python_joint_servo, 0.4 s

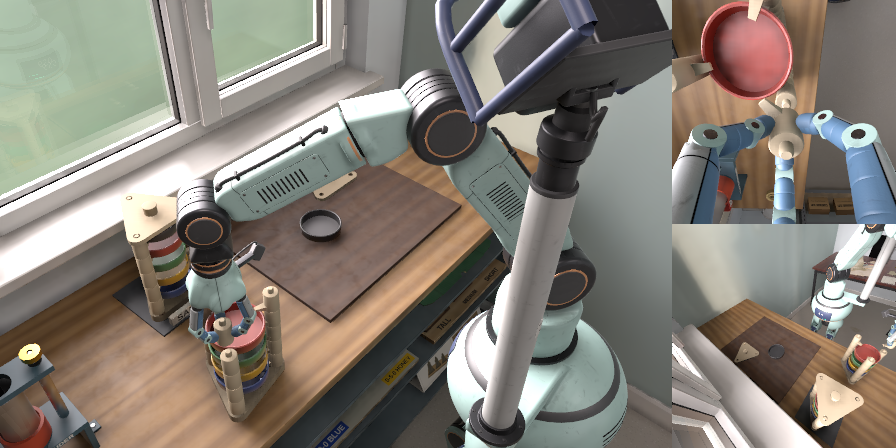R joints -52 29 85 -4 63 -97, 344 431 270, 1 0 -100, -88 48 -1, 23, tips 0 -18 146, 18 10 146, -17 10 146. Torso joints 318. Base. Camera -195 761 1041, 50 -56 -66, -74 -67 2
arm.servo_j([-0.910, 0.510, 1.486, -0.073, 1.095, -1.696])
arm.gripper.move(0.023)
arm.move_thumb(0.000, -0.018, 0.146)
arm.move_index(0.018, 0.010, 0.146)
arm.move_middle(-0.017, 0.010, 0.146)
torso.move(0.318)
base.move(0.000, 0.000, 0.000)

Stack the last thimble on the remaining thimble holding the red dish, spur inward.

arm.servo_j([-0.904, 0.534, 1.542, -0.071, 1.006, -1.706])
arm.gripper.move(0.008)
arm.move_thumb(0.000, 0.004, 0.134)
arm.move_index(-0.010, -0.006, 0.127)
arm.move_middle(0.011, -0.006, 0.127)
